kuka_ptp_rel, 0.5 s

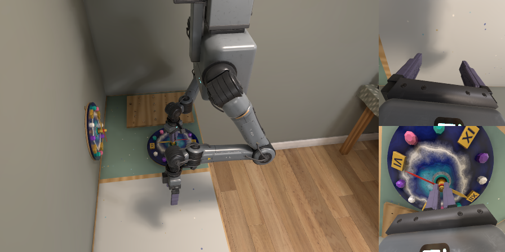R joints -13 21 -58 114 31 -89 82, 196 -54 76, 2 2 -100, 79 61 2, 13. L joints -37 10 6 135 11 -94 -6, 246 348 171, 9 18 -98, -7 98 18, 94. Torso joints 774. Base. Camera 296 986 1233, -13 -69 -71, -99 15 3

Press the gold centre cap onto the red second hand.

R: PTP_REL {A1 0.05, A2 0.20, A3 -0.10, A4 0.28, A5 0.12, A6 -0.18, A7 0.01}
R: GRIP(0.0)
L: PTP_REL {A1 0.00, A2 0.04, A3 -0.05, A4 0.07, A5 -0.01, A6 -0.07, A7 0.07}
